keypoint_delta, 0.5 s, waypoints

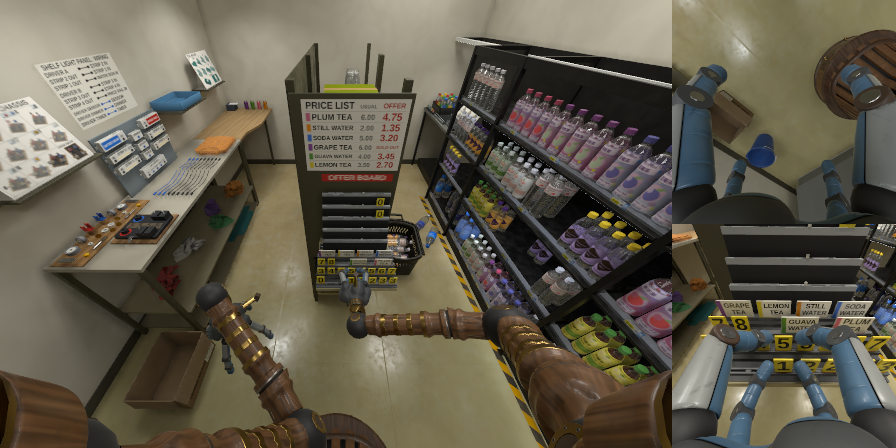R 76 871 582, 0 36 93, 71 65 -26, 52, tips 0 -36 179, 36 0 179, 0 36 179, -36 0 179. L -356 874 326, 0 100 0, 100 0 0, 195, tips 0 110 179, 110 0 179, 0 -110 179, -110 0 179. Base. Head 0 43. Camera 973, 0 68 73, 100 0 0

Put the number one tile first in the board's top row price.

R499505503500502499500502498t500500500i500500500m501500500r499500500 L500500500500500500500500500 B500500500 E500500
